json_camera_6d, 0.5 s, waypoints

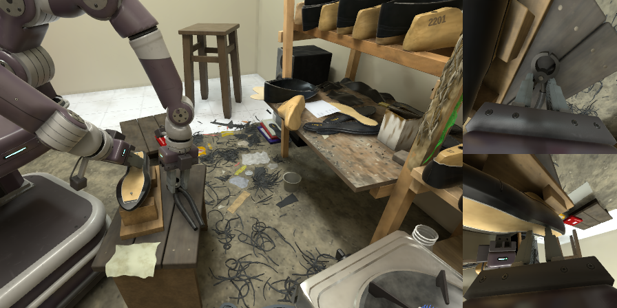R -256 20 678, 24 29 93, -94 -16 29, 21. L -152 90 733, -12 88 46, 81 -18 56, 28. Camera 785, -3 -83 -56
{"right": {"position": [-0.256, 0.020, 0.678], "rotation": [-0.229, 0.945, -0.235, -0.945, -0.158, 0.288], "gripper": 0.021}, "left": {"position": [-0.152, 0.090, 0.733], "rotation": [-0.579, -0.440, 0.687, 0.806, -0.181, 0.563], "gripper": 0.028}}

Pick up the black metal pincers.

{"right": {"position": [-0.256, 0.026, 0.681], "rotation": [-0.230, 0.944, -0.237, -0.944, -0.158, 0.288], "gripper": 0.021}, "left": {"position": [-0.153, 0.094, 0.734], "rotation": [-0.582, -0.439, 0.684, 0.805, -0.192, 0.562], "gripper": 0.047}}
